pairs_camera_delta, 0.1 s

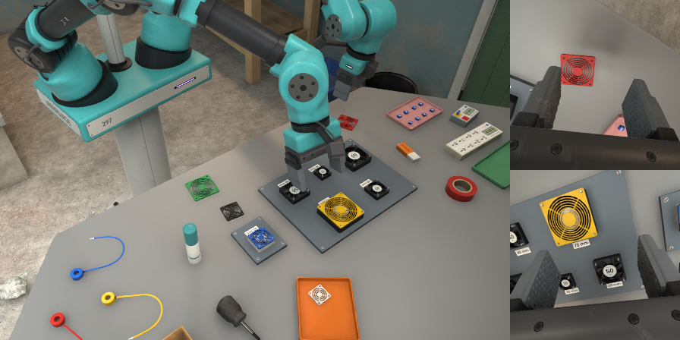R 122 6 834, 20 86 48, -87 38 -32, 80. L 236 -210 1099, -13 66 74, 58 -55 60, 64. Camera 1562, 0 -71 -70

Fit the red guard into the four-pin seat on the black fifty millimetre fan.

R: position x=-51 y=-18 z=-4 rotation rx=+2.5 ry=+5.3 rz=+3.8 | L: position x=-3 y=+37 z=+12 rotation rx=+3.0 ry=-4.6 rz=-0.3
